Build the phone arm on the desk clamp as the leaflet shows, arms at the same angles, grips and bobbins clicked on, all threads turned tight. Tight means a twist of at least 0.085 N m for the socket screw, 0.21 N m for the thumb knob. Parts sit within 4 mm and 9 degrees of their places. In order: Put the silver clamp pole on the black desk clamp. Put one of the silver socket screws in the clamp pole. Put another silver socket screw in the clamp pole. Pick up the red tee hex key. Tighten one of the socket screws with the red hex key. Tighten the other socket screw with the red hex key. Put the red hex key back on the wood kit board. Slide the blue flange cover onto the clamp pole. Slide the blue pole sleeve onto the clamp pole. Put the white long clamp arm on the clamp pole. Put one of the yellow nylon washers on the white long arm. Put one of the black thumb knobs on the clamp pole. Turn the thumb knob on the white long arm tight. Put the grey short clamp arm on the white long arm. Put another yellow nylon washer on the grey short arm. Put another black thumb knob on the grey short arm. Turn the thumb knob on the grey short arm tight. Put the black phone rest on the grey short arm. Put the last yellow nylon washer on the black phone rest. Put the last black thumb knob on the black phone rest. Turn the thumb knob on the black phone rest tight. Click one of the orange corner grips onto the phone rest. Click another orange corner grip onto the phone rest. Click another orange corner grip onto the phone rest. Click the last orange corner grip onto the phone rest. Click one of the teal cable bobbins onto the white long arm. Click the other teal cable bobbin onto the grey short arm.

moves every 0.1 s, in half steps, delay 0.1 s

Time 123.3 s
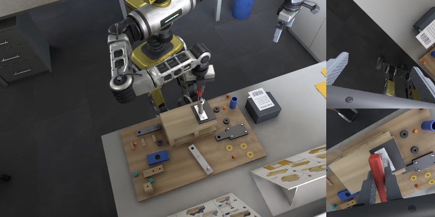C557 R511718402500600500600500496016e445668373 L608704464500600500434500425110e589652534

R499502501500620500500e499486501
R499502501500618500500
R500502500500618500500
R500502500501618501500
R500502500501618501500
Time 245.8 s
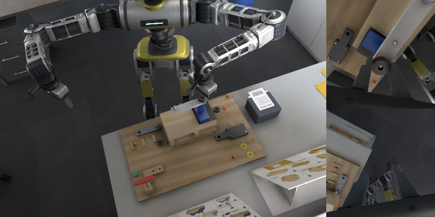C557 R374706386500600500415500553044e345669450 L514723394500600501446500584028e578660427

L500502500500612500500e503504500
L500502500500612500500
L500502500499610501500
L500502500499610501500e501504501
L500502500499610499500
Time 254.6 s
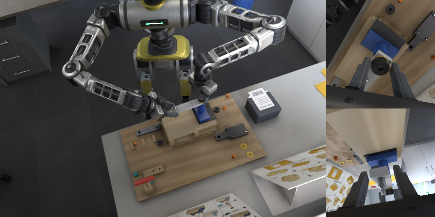C557 R485728385567571521470500595044e387688411 L514723394500600500572500431036e579665426

L500500500500390500500
R500500500 L500500500500388500500e497490500
L500500500500388500500
R500500500500500500492 L500500500500390500500
L500500500500390500500
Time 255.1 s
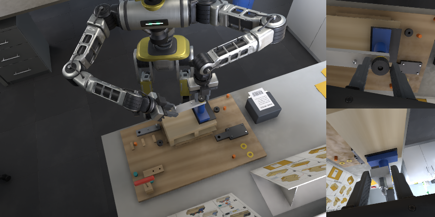C557 R485728385567571521470500595036e387688411 L514723394500600500596500527036e578664426

R500500500500500500497 L500500500500388500500e497488500
L500500500500388500500
L500500500500390500500
R500498500 L500500500500390500500
L500500500500388500500e497490500
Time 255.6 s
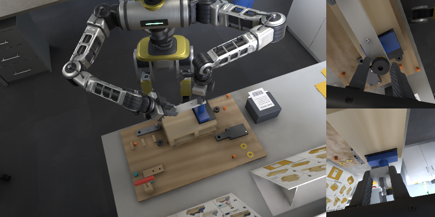C557 R485728385567571521470500595030e387688411 L514723395501600500526500596036e578662426

R500496500499500501500 L500500500500388500500
R500496500499500504500 L500500500500390500500
R500496500 L500500500500390500500
R500496500500500503500 L500500500501390501500e499492501
L500500500501390501500
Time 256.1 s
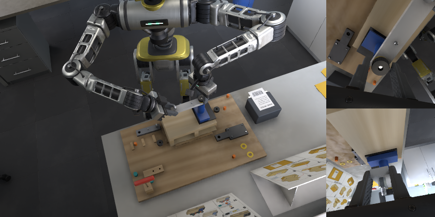C557 R485728385565573521470500595030e387686411 L514723394501600500430501572036e578661426

R501498501499500501500 L500500500500388500500
R500498500 L500500500500388500500
L500500500500390500500e499490501
R500500500500500500500 L500500500500390500500
L500500500500388500500
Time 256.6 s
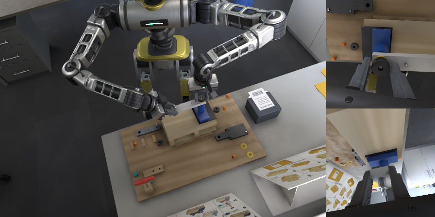C557 R485727385564574520470500595030e388686411 L514723394500600501401500487036e577659427

L500500500500388500500e500490503
L500500500500390500500
L499500501500390500500
L500500500500390500500e500490503
L500500500500396500492
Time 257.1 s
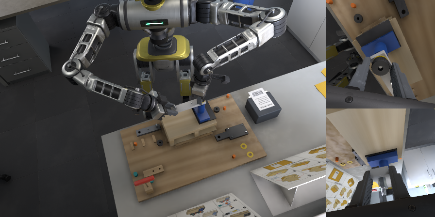C557 R485727385564574520470500595030e388685411 L514723395500600500470500405036e577657427

L500498500500428500500
L500500500500474500500
L500500500499534501492
L500500500499584501500
L500500500500608500500e501506499
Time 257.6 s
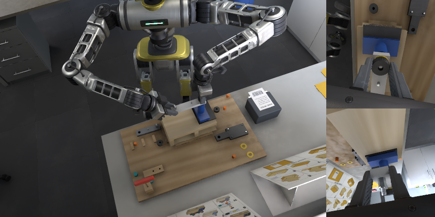C557 R485727385564574520470500595030e388686411 L514723394499600500511500401029e577656427

L500500500500612500500
L500500500500610500500
L500500500499610499500e499502499
L500500500499610499500
L500500500500612500500
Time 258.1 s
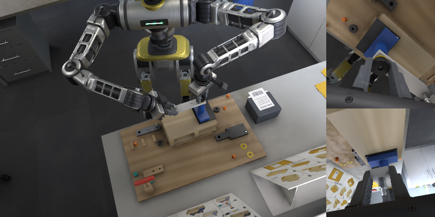C557 R485727385564574520470500595030e388686411 L514723395500600501421500438029e577658427

L500500500500612500500
L500500500500610500500e503504500
L500500500500610500500
L500500500500612500500
L500500500500612500500e500502500
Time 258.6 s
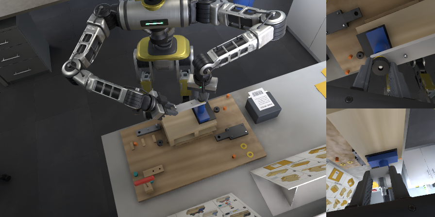C557 R485727385564574520470500595030e388685411 L514724395501600501407500536029e578660426

L500500500500610500500
L500500500500610500500
L500500500500612500500
L500500500500612500500e500500500
L500500500499610501500
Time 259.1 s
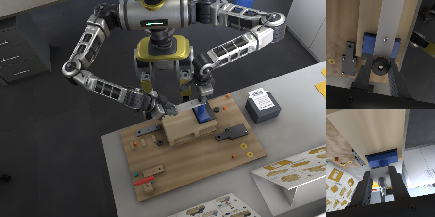C557 R485727385564574520470500595030e388686411 L514724394501600500484500599029e578662426

L500500500499610501500
L500500500500612500500
L500500500499612499500e500502500
L500500500497610500500
L500500500500610500500
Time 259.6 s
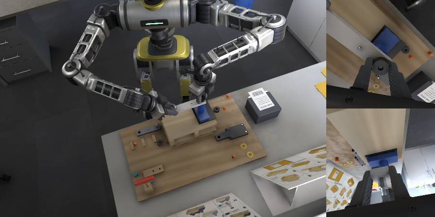C557 R485727385564574520470500595030e388686411 L514724394500600500577500564029e578663426

L500500500500610500500e500502500
L500500500499612501500
L500500500500612500500
L500500500500610500500
L500500500499604501510e501502501
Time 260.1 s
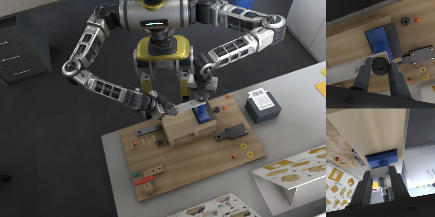C557 R485727385564574520470500595030e388686411 L514724394500600500594500467029e579665426

L500500500500572500507
L500500500500534500500
hold
L500500500500502500500
hold
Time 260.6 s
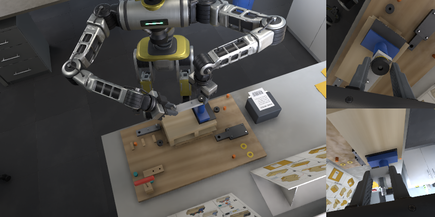C557 R485727385564574520470500595030e388685411 L514724394500600500564500423036e579665426

hold
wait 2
L500500500500454500500
L500500500500408500500
L500500500500390500500e497490500
L500500500500390500500
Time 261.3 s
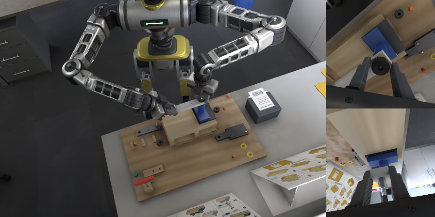C557 R485727385564574520470500595030e388685411 L514724394500600500585500448036e579665426

L500500500500390500500
L501500501500390500500
L501500501500390500500e497490500
L500500500500388500500
L500500500500388500500
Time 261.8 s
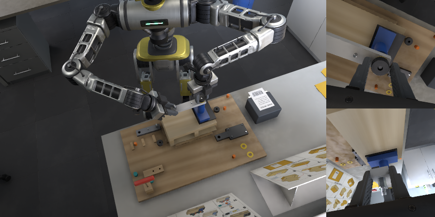C557 R485727385564574520470500595030e388685411 L514724394500600499589500546036e578663427

L500500500501390501500
L500500500501390501500e497492500
L500500500500390500500
L500498500500390500500
L500500500500388500500
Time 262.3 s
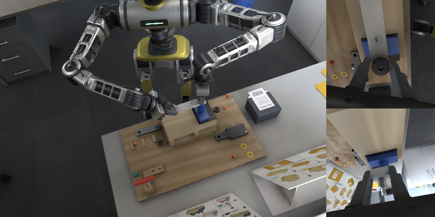C557 R485727385564574520470500595030e388686411 L514724394500600500496500600036e578662427

L500500500503388500500e496490499
L500500500501390501500
L500500500500390500500
L500500500500390500500
L500500500500390500500e499490501
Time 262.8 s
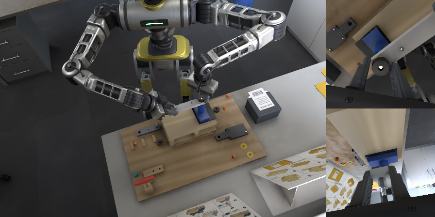C557 R485727385564574520470500595030e388686411 L514724395500600500412500547036e578661427

L500500500500388500500
L500500500500388500500
L500500500501390501500e499492501
L500500500501390501500
L500500500500390500500
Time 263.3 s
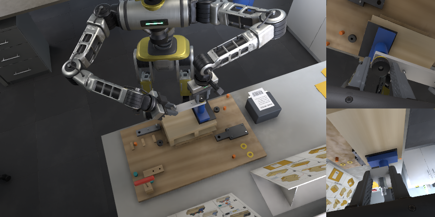C557 R485727385564574520470500595030e388685411 L514724394500600501414500448036e578659427

L500500500500390500500e500492503
L500500500500390500500
L499500501500388500500
L500500500500396500492e499490501
L500500500500430500500
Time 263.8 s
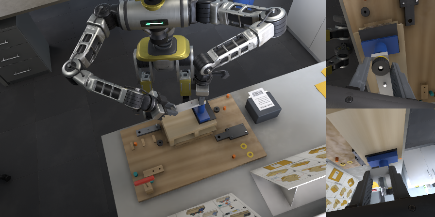C557 R485727385564574520470500595030e388686411 L514724395500600500490500400036e577657427

hold
L500500500500534500500
L500500500500584500500
L500500500500604500492e503508500
L500500500500608500500
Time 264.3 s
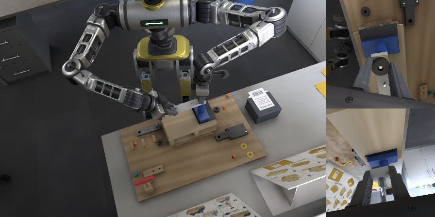C557 R485727385564574520470500595030e388685411 L514724394500600500482500402028e577657427

L500500500500610500500e499502499
L500500500500610500500
L500500500500610500500
L500500500500610500500
L500500500500608500500e501504499
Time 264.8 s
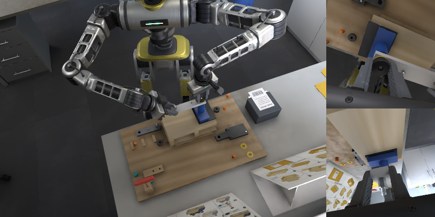C557 R485727385564574520470500595030e388686411 L514724395500600501411500455028e578659427

L500500500500608500500
L500500500500610500500
L500500500500610500500e500502500
L500500500499608501500
L500500500499608501500
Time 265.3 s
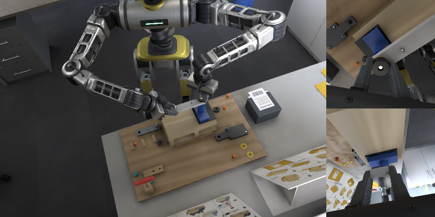C557 R485727385564574520470500595030e388686411 L514724395500600501420500560028e578660426

L500500500500610500500
L500500500500610500500e499500499
L500500500499610501500
L500500500499610501500
L500500500500610500500
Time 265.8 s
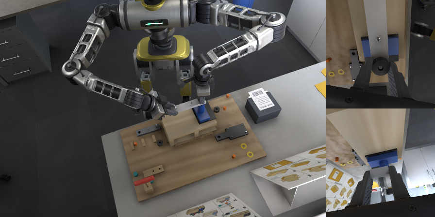C557 R485727385564574520470500595030e388685411 L514724394501600500510500600028e578662426

R500498500500500500514 L500500500500608500500e500500500
L500500500499608501500
L500500500499606501500
L500500500500588500500
L500500500499570501500
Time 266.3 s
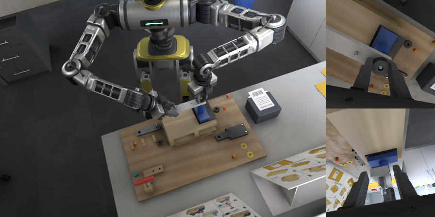C557 R485727385564574520470500595044e388685411 L514724394501600500584500555028e578663426

L500500500499560501500
L500500500500556500500e501498501
L499500501500536500500
L499500501500516500500
L500500500
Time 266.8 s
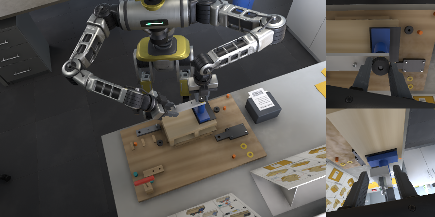C557 R485727385564574520470500595044e388685411 L514724394500600500600500508029e578664426

L500500500500502500500
R500498500 L500500500500500500513
R500484500
R500466500 L500498500
R493446499499500501500 L500482500
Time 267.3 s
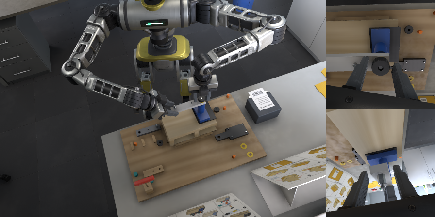C557 R485725385564574520470500595044e388685411 L514724394500600500600500506042e578664426

R482436499499502504500 L500464500
R458440501499504507500 L497440500
R435456502499506513500 L493426499500496500500
R409476500498508517500 L476436496500482500503e480466489
R395490500498508520500 L456460494500466500500e463464476
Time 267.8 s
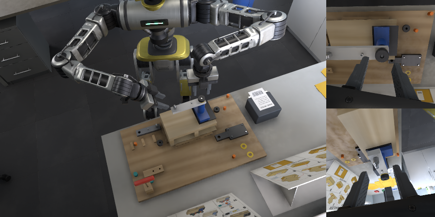C557 R474711385559579517474499596044e382675413 L513710394500600499600500509042e578660427

R388496499498508523500 L429492491501446499500
R388498499498508523500 L410520487501432499500
R387498500498510523500 L403538486500426500500
R387496500496510521500 L401542486499424501500e412492450
R387494500496508521500 L398542486499422501500
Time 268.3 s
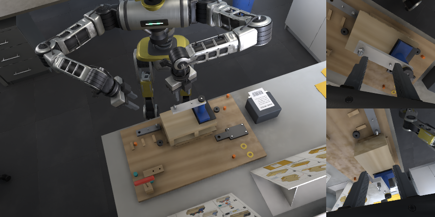C557 R444709385544589510483497598044e365670423 L491712391501600500579499561045e562654415

R387496500498508523500 L398540486499422501500
R388498499498510523500 L398542486501422501500
R388496499498510523500 L399542485501422501500
R387494500498508523500 L399542485499422501500e399514482
R387494500498508523500 L403544486497426500500e399516490
